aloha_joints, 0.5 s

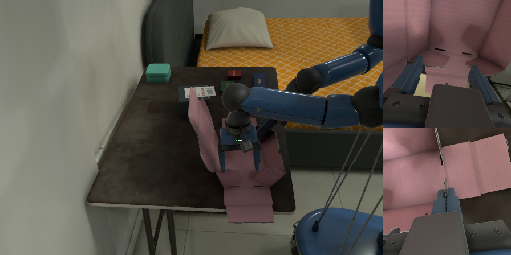R joints -21 -22 112 -21 -60 38, 409 -162 63, 58 -11 -81, -18 -98 0, 6. L joints -22 24 71 0 -99 -78, 530 30 86, -6 2 -100, -98 18 6, 84. Torso joints 716. Camera 763 884 828, -10 -82 -57, -99 15 -4
[-0.387, 0.425, 1.240, 0.004, -1.729, -1.363, 0.90, -0.372, -0.385, 1.952, -0.370, -1.044, 0.659, 0.07, 0.716]

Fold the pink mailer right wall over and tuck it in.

[-0.382, 0.444, 1.171, 0.015, -1.723, -1.370, 0.90, -0.221, -0.178, 1.877, -0.123, -1.416, 0.404, 0.00, 0.715]
